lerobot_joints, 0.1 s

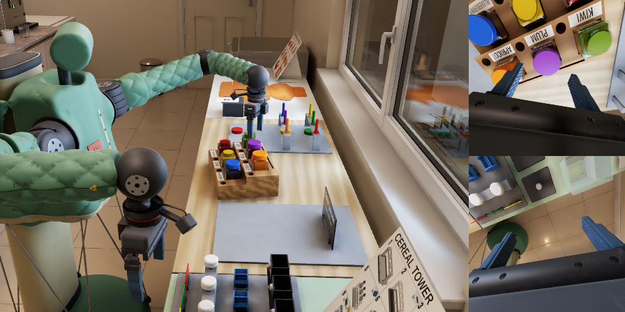R joints 14 110 -7 105 111 -92 12, 563 -685 293, 0 0 -100, 0 -100 0, 110. L joints 101 62 -89 121 99 -96 -137, 639 290 193, 1 0 -100, 29 96 0, 76. Torso joints 497. Base. Camera 825 -1336 860, -14 89 -43, 99 17 2
{"right_j1.pos": 14.4, "right_j2.pos": 109.9, "right_j3.pos": -7.0, "right_j4.pos": 105.2, "right_j5.pos": 110.6, "right_j6.pos": -92.3, "right_j7.pos": 12.0, "right_grip.pos": 100, "left_j1.pos": 101.1, "left_j2.pos": 62.0, "left_j3.pos": -89.0, "left_j4.pos": 121.4, "left_j5.pos": 99.5, "left_j6.pos": -95.8, "left_j7.pos": -136.8, "left_grip.pos": 69, "t1.pos": 496.6, "forward.pos": 0.0, "left.pos": 0.0, "turn_left.pos": 0.0}

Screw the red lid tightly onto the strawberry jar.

{"right_j1.pos": 14.2, "right_j2.pos": 109.9, "right_j3.pos": -6.8, "right_j4.pos": 105.0, "right_j5.pos": 110.7, "right_j6.pos": -92.4, "right_j7.pos": 11.9, "right_grip.pos": 100, "left_j1.pos": 102.3, "left_j2.pos": 67.0, "left_j3.pos": -90.4, "left_j4.pos": 122.6, "left_j5.pos": 99.2, "left_j6.pos": -96.1, "left_j7.pos": -123.2, "left_grip.pos": 69, "t1.pos": 495.5, "forward.pos": 0.0, "left.pos": 0.0, "turn_left.pos": 0.0}
